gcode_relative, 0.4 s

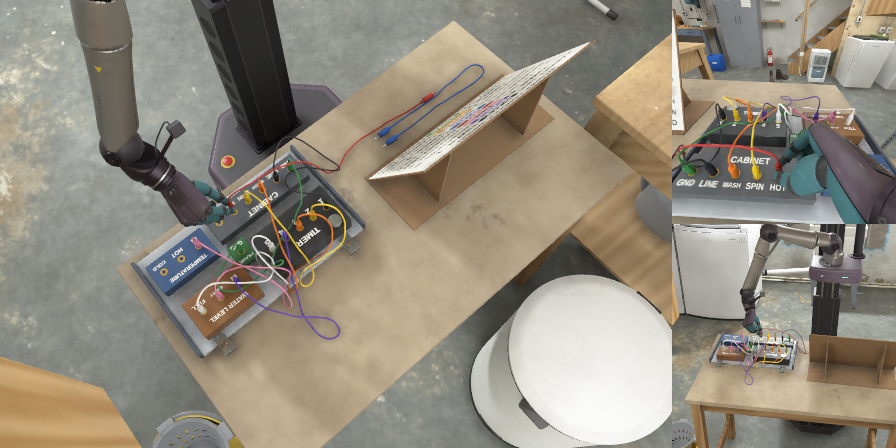R 371 -334 62, 14 54 -83, 97 -25 0, 0, tips 13 37 125, 16 58 127, 7 45 64, -10 43 57, -22 41 52. Base. Camera 930 -433 1149, -33 21 -92, 63 77 -5

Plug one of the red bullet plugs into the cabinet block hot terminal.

G91 G1 X-0.2 Y-0.3 Z0.3
M100 (thumb) -0.8 -3.3 1.0
M100 (index) -0.6 1.4 0.1
M100 (middle) 0.0 0.1 3.4
M100 (ring) 0.1 -1.0 2.0
M100 (little) -0.4 -1.0 2.1
